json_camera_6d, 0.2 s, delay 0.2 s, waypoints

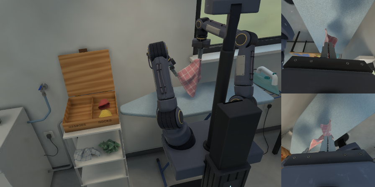R 408 -254 1377, 7 85 53, 90 18 -40, 2. L 247 -134 1395, 60 66 45, -6 -53 85, 2. Base. Camera 1745, -7 -84 -53
{"right": {"position": [0.408, -0.254, 1.377], "rotation": [0.436, -0.503, 0.746, 0.898, 0.179, -0.403], "gripper": 0.002}, "left": {"position": [0.247, -0.134, 1.395], "rotation": [-0.799, 0.536, 0.274, -0.063, -0.527, 0.848], "gripper": 0.002}, "base": [0.000, 0.000, 0.000]}

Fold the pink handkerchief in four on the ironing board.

{"right": {"position": [0.407, -0.251, 1.392], "rotation": [0.553, -0.475, 0.685, 0.830, 0.246, -0.501], "gripper": 0.000}, "left": {"position": [0.231, -0.152, 1.401], "rotation": [-0.888, 0.435, 0.148, -0.113, -0.520, 0.847], "gripper": 0.004}, "base": [0.000, -0.001, -0.001]}
